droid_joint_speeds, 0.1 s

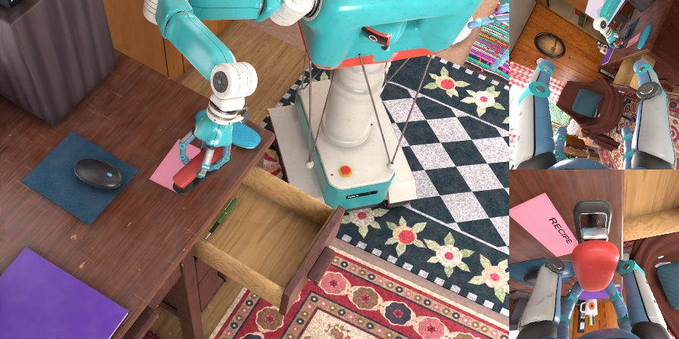R joints 73 107 -53 109 -98 88 -142, 454 -561 246, 26 -38 -89, 92 -18 34, 35, tips 0 -19 121, 17 0 122, 0 29 122, -30 0 122. L joints 57 47 3 142 -97 61 -85, 374 95 416, 35 -93 -7, -91 -32 -27, 126, tips 0 73 123, 73 0 123, 0 -73 123, -73 0 123. Torso joints 209. Camera 1154 -635 1332, -52 14 -84, 21 98 3

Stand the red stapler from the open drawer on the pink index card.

[-0.29, 0.61, -0.26, 0.21, 0.12, -0.59, 0.04, 0.84, 0.000, 0.000, 0.000, 0.000, 0.000, 0.010, 0.000, 0.000, 0.000, 0.000, 0.000, 0.000, 0.00, 0.00, 0.00, 0.00, 0.00, 0.00, 0.00, 0.00, 0.000, 0.000, 0.000, 0.000, 0.000, 0.000, 0.000, 0.000, 0.000, 0.000, 0.000, 0.000, 0.000]
